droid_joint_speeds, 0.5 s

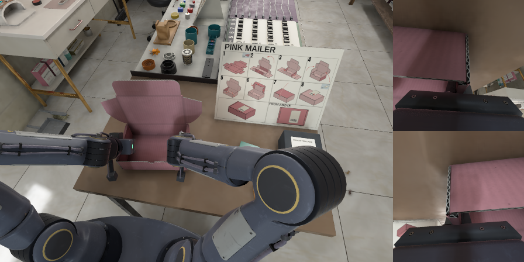R joints 2 20 33 129 -84 38 86, 430 -93 23, 57 7 -82, -12 99 0, 9. L joints -6 14 26 135 -83 43 101, 400 130 26, 59 8 -80, -13 99 0, 10. Torso joints 411. Base. Camera 49 -205 677, 56 12 -82, 16 -99 -3

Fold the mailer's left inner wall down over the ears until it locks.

[0.00, 0.00, 0.00, 0.00, 0.00, -0.01, 0.00, 0.93, -0.01, 0.03, -0.01, 0.00, -0.04, 0.01, 0.04, 0.93, 0.000, 0.000, 0.000, 0.000]
